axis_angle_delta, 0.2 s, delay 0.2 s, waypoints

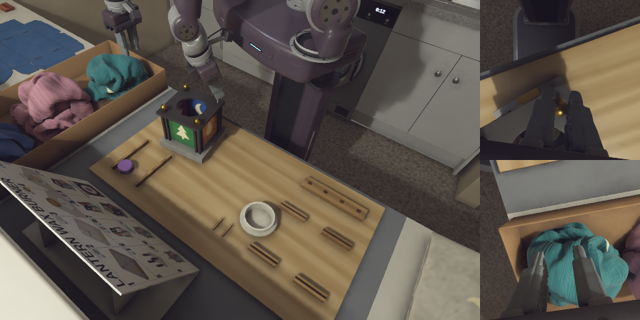R 383 -265 206, 0 0 -100, 94 35 0, 30. L 243 31 187, -35 6 -94, 17 99 0, 17. Base. Camera 595 617 720, -39 -50 -78, -83 56 6

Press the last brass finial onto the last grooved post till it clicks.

right position: 0.0 0.1 0.0; rotation: -1.00 0.08 0.02 0.1
left position: 0.1 0.1 0.0; rotation: -0.96 -0.22 0.17 0.4; gripper: 0.8
base: 0.0 0.0 0.0
